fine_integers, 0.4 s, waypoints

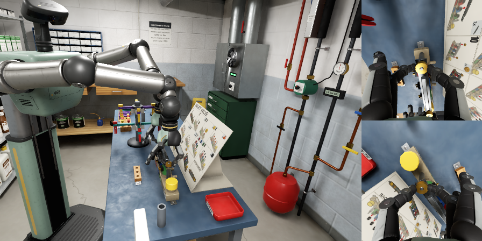R 688 -124 120, 1 0 -100, -100 -1 -1, 19, tips 0 -19 144, 23 83 143, 0 18 146, -23 78 145. L 590 58 119, -1 1 -100, 96 29 -1, 19, tips 0 19 144, 23 -84 143, 0 -18 146, -23 -78 145. Base. Camera 881 -814 564, -20 92 -35, 97 23 5
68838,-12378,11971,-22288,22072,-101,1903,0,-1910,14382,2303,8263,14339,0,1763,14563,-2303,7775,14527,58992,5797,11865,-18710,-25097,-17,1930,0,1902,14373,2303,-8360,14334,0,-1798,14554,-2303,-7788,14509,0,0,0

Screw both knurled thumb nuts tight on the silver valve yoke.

68861,-12407,12284,-22152,22170,-119,2072,0,-2006,14380,2303,8226,14359,0,1883,14584,-2303,7787,14533,58893,5846,12111,-18749,-25069,-39,2176,0,1999,14372,2303,-8462,14332,0,-1914,14568,-2303,-7827,14478,2,-3,-1
